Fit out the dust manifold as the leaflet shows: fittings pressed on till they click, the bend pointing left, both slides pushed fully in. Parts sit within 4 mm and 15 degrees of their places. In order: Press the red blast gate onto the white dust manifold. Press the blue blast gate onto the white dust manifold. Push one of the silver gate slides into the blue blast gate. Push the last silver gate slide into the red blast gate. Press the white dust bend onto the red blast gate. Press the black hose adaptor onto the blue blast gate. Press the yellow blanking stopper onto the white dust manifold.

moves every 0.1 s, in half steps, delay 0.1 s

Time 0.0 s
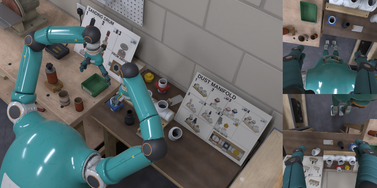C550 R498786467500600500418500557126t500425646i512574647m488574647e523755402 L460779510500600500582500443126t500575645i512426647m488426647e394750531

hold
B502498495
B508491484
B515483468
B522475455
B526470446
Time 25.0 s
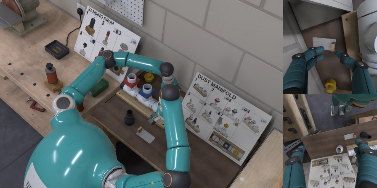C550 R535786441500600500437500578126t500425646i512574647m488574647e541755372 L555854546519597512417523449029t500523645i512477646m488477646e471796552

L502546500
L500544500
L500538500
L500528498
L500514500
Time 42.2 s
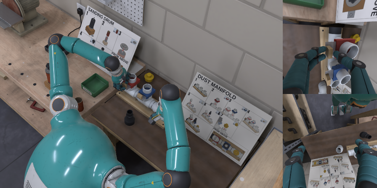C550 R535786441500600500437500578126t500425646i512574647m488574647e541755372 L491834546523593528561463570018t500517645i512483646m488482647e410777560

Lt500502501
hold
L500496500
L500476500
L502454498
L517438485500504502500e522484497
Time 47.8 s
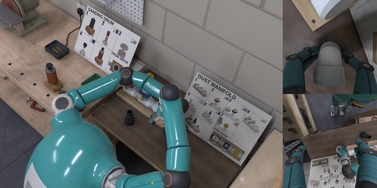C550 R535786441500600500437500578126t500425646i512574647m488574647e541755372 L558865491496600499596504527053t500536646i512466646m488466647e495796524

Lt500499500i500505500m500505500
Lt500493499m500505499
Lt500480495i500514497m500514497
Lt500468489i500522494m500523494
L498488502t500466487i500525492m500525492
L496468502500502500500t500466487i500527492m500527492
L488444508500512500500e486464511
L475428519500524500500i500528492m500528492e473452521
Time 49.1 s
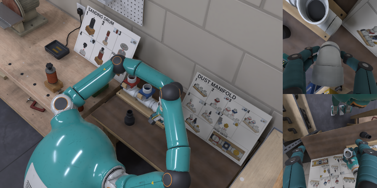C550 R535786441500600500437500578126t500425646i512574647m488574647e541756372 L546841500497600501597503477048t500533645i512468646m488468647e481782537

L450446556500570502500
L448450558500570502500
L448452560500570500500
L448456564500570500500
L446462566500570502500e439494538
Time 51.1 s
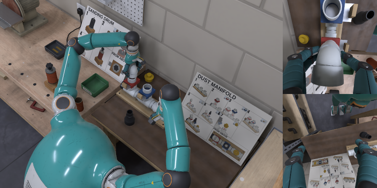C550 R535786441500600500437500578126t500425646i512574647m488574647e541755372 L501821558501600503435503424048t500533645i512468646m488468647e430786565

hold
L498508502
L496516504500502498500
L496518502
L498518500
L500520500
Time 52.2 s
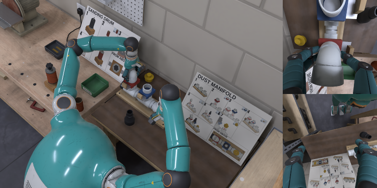C550 R535786441500600500437500578126t500425646i512574647m488574647e541755372 L500831558502600504434504425048t500533645i512468646m488468647e427790566

L500532502
hold
hold
hold
L500510502
L500494502
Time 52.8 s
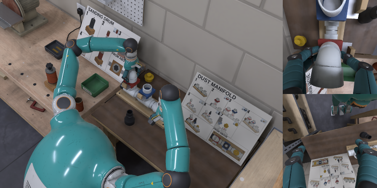C550 R535786441500600500437500578126t500425646i512574647m488574647e541755372 L500832558503600504434505425048t500532644i512467646m488468646e427791566

L500492500
hold
L500494500
hold
Lt500474492i500520495m500520495
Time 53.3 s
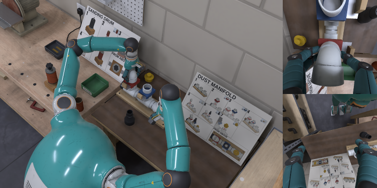C550 R535786441500600500437500578126t500425646i512574647m488574647e541755372 L500831558502600504434504425050t500534645i512467647m488468647e428791566

L500498500t500491498i500507499m500507499
L500500500t500501500i500499500m500499500
Lt500502500i500498500m500498500
L500502500t500503500i500497500m500497500
Lt500503500i500496500m500496500
Lt500509500i500491500m500491500
Lt500507501i500493500
hold
L500500500
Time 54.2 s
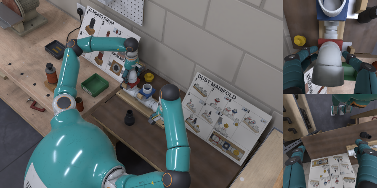C550 R535786441500600500437500578126t500425646i512574647m488574647e541755372 L500831558502600503434504425068t500543645i512458647m488458647e428791566

L500484500
L500462500
L500438498e508470490
L500422498
L507420478500492500500
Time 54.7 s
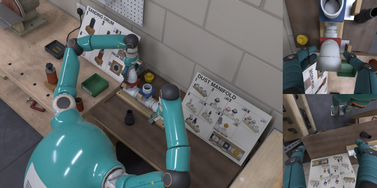C550 R535786441500600500437500578126t500425646i512574647m488574647e541756372 L500821558502600503434504425070t500544646i512458647m488457647e430786565

L514428451500482500500e525448477
L509456428500470500500e515442473
L501488412500462500500e509462482
L489522412500460500500e504484492
L481544421498460500500e496494498
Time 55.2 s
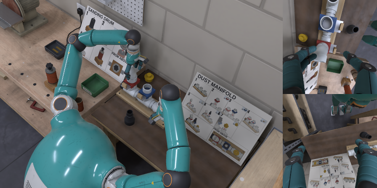C550 R535786441500600500437500578126t500425646i512574647m488574647e541755372 L502810541502600504454504411070t500544646i512458647m488457647e434775560

L475560427498460500500
L475566433498462500500
L482572437498464500500
L488576442498466500500
L498572452498468500500
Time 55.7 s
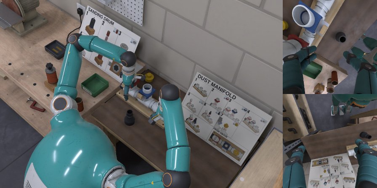C550 R535786441500600500437500578126t500425646i512574647m488574647e541755372 L497825524500600504485504401070t500544646i512458647m488457647e434776560

L507564460498474500500
L511546472498480500500
L509530482498488500500
L506516492500494498500
hold
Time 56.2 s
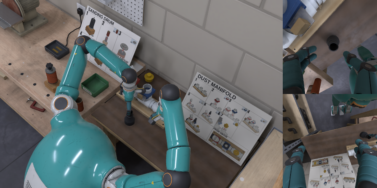C550 R535786441500600500437500578126t500425646i512574647m488574647e541755372 L498841514499600503507504400070t500544646i512458647m488457647e442780560

hold
hold
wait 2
L506512494t500498500i500503500m500502500
L510524490t500495500i500505500m500505500
L506534492500500502500
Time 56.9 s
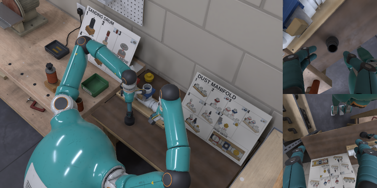C550 R535786441500600500437500578126t500425646i512574647m488574647e541755372 L499843513500600504508504400068t500543646i512459647m488458647e444781560

L502538496t500496500m500505500
L500540500t500493499i500506499m500505499
L500540500t500498500i500501500m500502500
L500536500
L500528500t500502500
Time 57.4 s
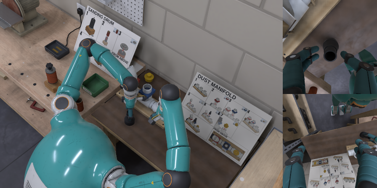C550 R535786441500600500437500578126t500425646i512574647m488574647e541755372 L499853512499600504508504400055t500536645i512464646m488464646e447786561

L500514500
L500504500
hold
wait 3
L502498500
hold
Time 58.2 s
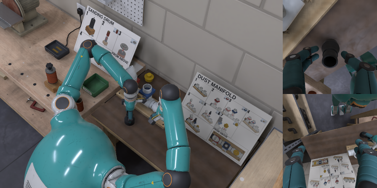C550 R535786441500600500437500578126t500425646i512574647m488574647e541755372 L500856512499600504508504400058t500538645i512463647m488463647e447787562

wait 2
Lt500495500i500505500m500505500
hold
Lt500495500i500505500m500505500
Lt500495500i500505500m500505500
Lt500495500i500505500m500505500
Lt500495500i500505500m500505500
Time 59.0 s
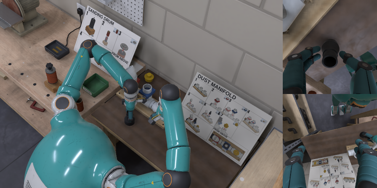C550 R535786441500600500437500578126t500425646i512574647m488574647e541755372 L500856512499600504508504400046t500532645i512469647m488469647e447787561

Lt500495500i500505500m500506500
Lt500495500i500505500m500505500
Lt500495500i500505500m500505500
Lt500495500i500505500m500506500
Lt500501500i500505500m500501500
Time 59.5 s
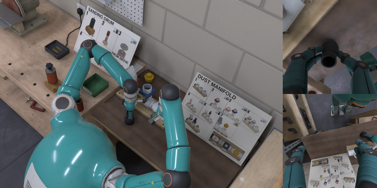C550 R535786441500600500437500578126t500425646i512574647m488574647e541755372 L500856512499600504508504400032t500525646i512476647m488476647e447787561

Lt500493498i500505498m500505498
Lt500481493i500514495m500515495
Lt500470487i500520492m500522492
L500488500t500476490i500516494m500518494
L500468500i500517495e492482496
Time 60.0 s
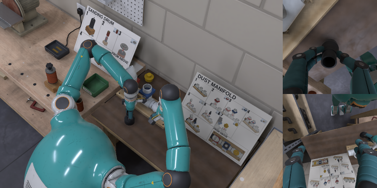C550 R535786441500600500437500578126t500425646i512574647m488574647e541755372 L500856512499600504508504400029t500523645i512478646m488477646e447787562

L500444502m500519494e486470493
L500424504i500517494e480464493
L504410506e486464489
L506404510e486464489
L511404516e489466486
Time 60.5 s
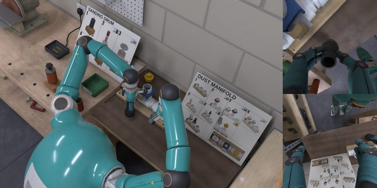C550 R535786441500600500437500578126t500425646i512574647m488574647e541755372 L500834514500600503508503400029t500523645i512478646m488477647e443777559

L517404523e495470486
L527414533500500500500t500476490i500518493m500520493e503476486
L538428547t500477491i500517494m500519493
L548448562t500474489i500519493m500522492
L559466572t500471487i500522492m500524491
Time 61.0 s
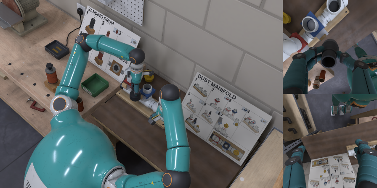C550 R535786441500600500437500578126t500425646i512574647m488574647e541755372 L507814523500600503508503400029t500523645i512478646m488477647e443772556

L559486570t500469485i500524491m500526490
L550500562i500524490
L538506549
L527506533
L517504519t500471487i500522492m500524491
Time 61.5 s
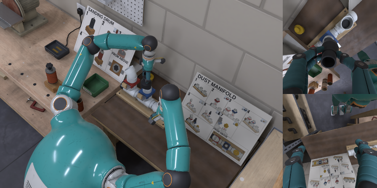C550 R535786441500600500437500578126t500425646i512574647m488574647e541755372 L521811540499600503508503400028t500523645i512478646m488477647e452775554

L506502508t500477491i500518494m500520493e500494496
Lt500478491i500517494m500519493
hold
hold
hold
L502508496502500500500
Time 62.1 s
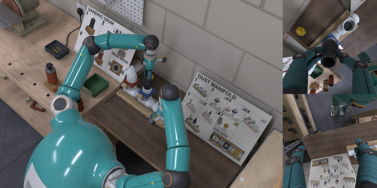C550 R535786441500600500437500578126t500425646i512574647m488574647e541756372 L522812541499600503508503400029t500523645i512478646m488477647e452774554

L502516494504500502500
L500518496
L500518498
L500522500
L500526500
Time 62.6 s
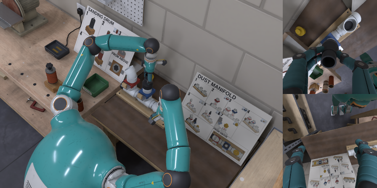C550 R535786441500600500437500578126t500425646i512574647m488574647e541756372 L522816540499600505508505400029t500523645i512478646m488477647e453776555

L500530500
L500532500
L500538500t500476491i500518494m500520493
L500538500t500473489i500521493m500523492
L500536502t500470486i500523491m500525491
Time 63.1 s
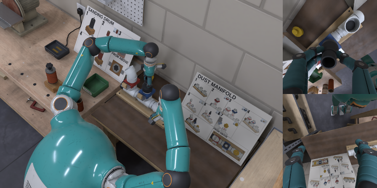C550 R535786441501600500437500578126t500425646i512574647m488574647e541756372 L522822540500600505508505400028t500523645i512478646m488477646e452778556

Lt500470485i500525490m500526490
hold
Li500525491
L500524502
L500508502
L500494502
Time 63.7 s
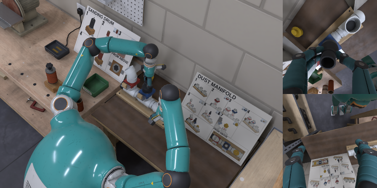C550 R535786441500600500437500578126t500425646i512574647m488574647e541756372 L522822540499600505508505400028t500522644i512477646m488476646e452778556

L500492500
Lt500472488i500523492m500524492
Lt500471487i500523491m500525491
Lt500470485i500525490m500526490
Lt500476490i500519493m500520493
L500498500t500492497i500507498m500507498
L500500500t500501500i500499500m500499500
Lt500502500i500498500m500498500
L500502500t500503500i500497500m500497500
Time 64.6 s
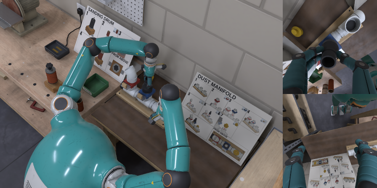C550 R535786441500600500437500578126t500425646i512574647m488574647e541756372 L522822540499600505508505400034t500526645i512475646m488474647e452778556

Lt500503500i500496500m500496500
Lt500512500i500488500m500489500
Lt500510501i500490500m500491500
hold
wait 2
L500478500t500501500
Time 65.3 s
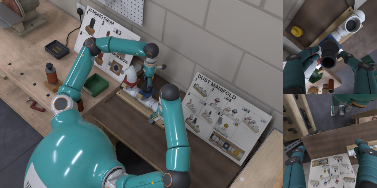C550 R535786441500600500437500578126t500425646i512574647m488574647e541756372 L522822540499600505508505400054t500536646i512465646m488465647e452778556

L498452498
L492430488e497468484
L483426477498500500500e493462482
L464446449496500498500
L449480428496500498500
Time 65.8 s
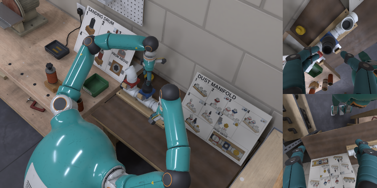C550 R535786441500600500437500578126t500425646i512574647m488574647e541755372 L519807536499600504508504400055t500537646i512465646m488464647e451771553

L443508422496500500500
L447526426496500500500
L458530440496500500500
L470526457496500500500e484498503
L483514477
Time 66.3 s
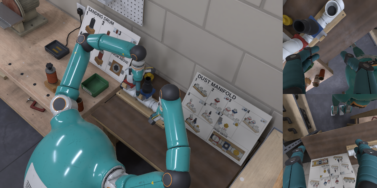C550 R535786441500600500437500578126t500425646i512574647m488574647e541755372 L506811517500600501508501400055t500537646i512465646m488464647e444770555

hold
hold
hold
hold
B500500504
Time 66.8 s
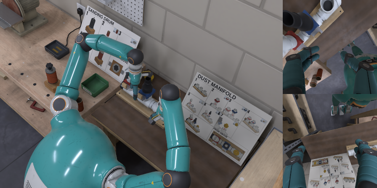C550 R535786441500600500437500578126t500425646i512574647m488574647e541756372 L505812515500600500508500400055t500537646i512465646m488464647e444770555

B499500512
B499499520
B499499528
B498499536
B498498544
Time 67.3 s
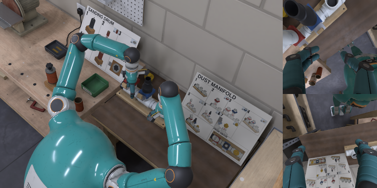C550 R534786447500600500432500573126t500425646i512574647m488574647e545756380 L498812519500600500515500401055t500537646i512465646m488464647e433770554

B498498550
B497498556
B497498562
B497497567
B497497572
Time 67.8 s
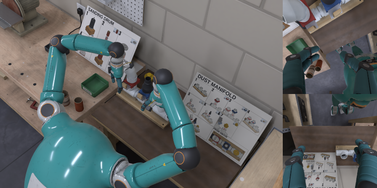C550 R528786464500600500418500558126t500425646i512574647m488574647e553756402 L478812527500600500535500406055t500537646i512465646m488464647e405770546

B496497576
B496497578
B496497580
B496497582
B496497582
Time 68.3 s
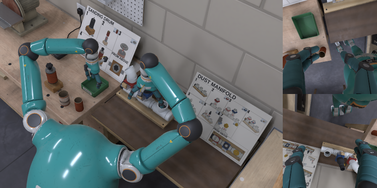C550 R514786484500600500405500531126t500425646i512574647m488574647e556756433 L448812530500600500561500421055t500537646i512465646m488464647e372770527

B497496581
B497496580
B496497578
B496497575
B497497572
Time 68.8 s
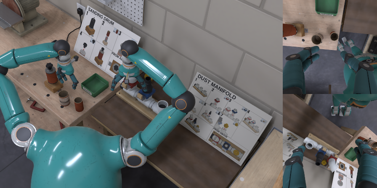C550 R496786499500600500400500504126t500425646i512574647m488574647e552756458 L420812525500600500580500441055t500537646i512465646m488464647e350770504

B497498567
B497498561
B497498556
B498498550
B498498542
